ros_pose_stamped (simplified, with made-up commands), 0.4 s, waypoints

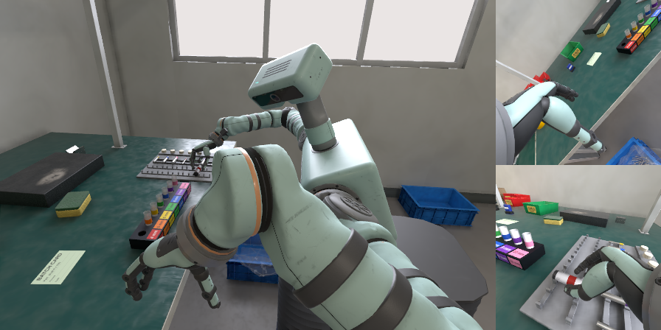R 583 -220 32, -6 64 -76, 99 10 0, 14, tips 13 21 104, 13 58 105, 5 36 62. L 355 433 194, 0 0 -100, -100 0 0, 81, tips 13 10 103, 18 -89 104, 3 -90 105. Base. Camera 224 648 494, 17 -88 -44, -98 -19 1
right_pose: {position: {x: 0.5828, y: -0.2204, z: 0.0321}, orientation: {x: -0.629, y: -0.697, z: -0.231, w: 0.254}}
right_gripper: {position: 0.0140}
right_thumb: {thumb_x: 0.0131, thumb_y: 0.0207, thumb_z: 0.1042}
right_index: {index_x: 0.0127, index_y: 0.0585, index_z: 0.1051}
right_middle: {middle_x: 0.0053, middle_y: 0.0361, middle_z: 0.0619}
left_pose: {position: {x: 0.3554, y: 0.4335, z: 0.1938}, orientation: {x: 0.707, y: -0.707, z: 0.000, w: 0.001}}
left_gripper: {position: 0.0806}
left_thumb: {thumb_x: 0.0127, thumb_y: 0.0103, thumb_z: 0.1033}
left_index: {index_x: 0.0178, index_y: -0.0890, index_z: 0.1043}
left_middle: {middle_x: 0.0034, middle_y: -0.0895, middle_z: 0.1052}
base: {forward: 0.0000, left: 0.0000, turn_left: 0.000}

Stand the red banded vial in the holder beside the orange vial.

right_pose: {position: {x: 0.5825, y: -0.2198, z: 0.0260}, orientation: {x: -0.630, y: -0.697, z: -0.231, w: 0.254}}
right_gripper: {position: 0.0136}
right_thumb: {thumb_x: 0.0130, thumb_y: 0.0217, thumb_z: 0.1042}
right_index: {index_x: 0.0126, index_y: 0.0574, index_z: 0.1051}
right_middle: {middle_x: 0.0053, middle_y: 0.0363, middle_z: 0.0623}
left_pose: {position: {x: 0.3551, y: 0.4333, z: 0.1940}, orientation: {x: 0.707, y: -0.707, z: 0.000, w: 0.001}}
